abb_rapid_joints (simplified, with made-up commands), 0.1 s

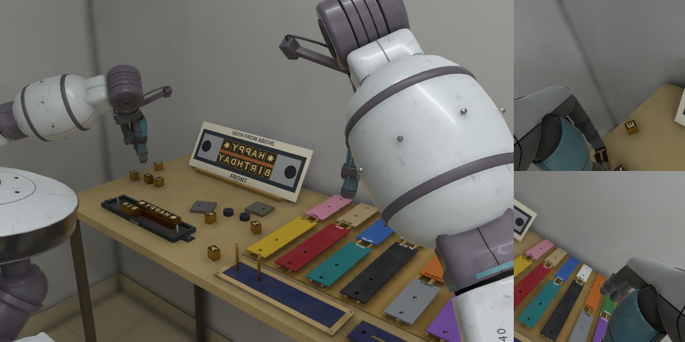R joints 163 62 -61 109 -88 110 -133, 651 -320 287, 0 0 -100, 100 0 0, 119, tips 21 -14 152, 30 130 154, 6 130 155. L joints 161 64 -91 108 65 -111 106, 792 442 92, 17 -3 -98, -33 -94 -3, 7, tips 21 -38 153, 23 -77 154, 9 -54 80. Torso joints 79. Base. Camera 25 -616 562, 71 59 -38, 64 -77 1
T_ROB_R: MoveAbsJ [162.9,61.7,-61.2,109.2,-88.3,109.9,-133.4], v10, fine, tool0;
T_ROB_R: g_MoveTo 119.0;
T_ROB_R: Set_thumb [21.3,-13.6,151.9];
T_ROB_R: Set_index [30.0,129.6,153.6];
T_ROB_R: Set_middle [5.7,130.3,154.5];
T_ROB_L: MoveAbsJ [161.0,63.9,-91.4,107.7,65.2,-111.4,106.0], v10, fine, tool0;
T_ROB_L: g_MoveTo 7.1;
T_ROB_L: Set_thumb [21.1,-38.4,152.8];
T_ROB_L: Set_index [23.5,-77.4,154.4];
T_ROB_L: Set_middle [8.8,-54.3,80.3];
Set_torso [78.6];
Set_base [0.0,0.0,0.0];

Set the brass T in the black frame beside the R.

T_ROB_L: MoveAbsJ [156.1,70.0,-82.1,116.3,67.4,-105.1,92.4], v400, fine, tool0;
T_ROB_L: g_MoveTo 0.0;
T_ROB_L: Set_thumb [22.2,-49.1,150.1];
T_ROB_L: Set_index [24.4,-67.0,151.5];
T_ROB_L: Set_middle [8.8,-54.7,79.6];
Set_base [-0.1,0.1,0.0];
